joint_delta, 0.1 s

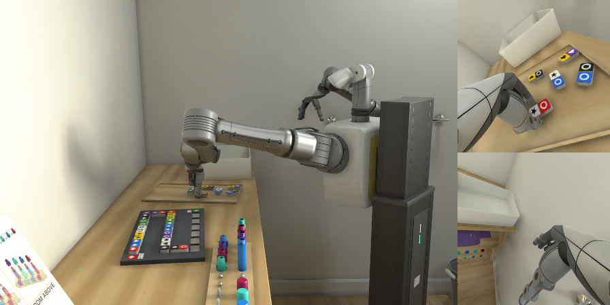R joints 42 82 -2 123 82 -97 44, 547 -424 1061, 0 0 -100, 100 0 0, 104, tips 9 -10 133, 25 112 135, 7 113 135, -11 113 131. L joints 91 83 -104 122 80 -28 21, 609 281 824, 0 0 -100, -74 68 0, 13, tips 15 -31 134, 17 -72 135, 7 -47 81, -11 -43 71. Torso joints 553. Base. Camera -694 1424 1349, 69 -70 -20, -72 -70 -2

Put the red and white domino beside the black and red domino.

L500500500500500500500487t501496500i500504500m500500499r500500500 B500500500
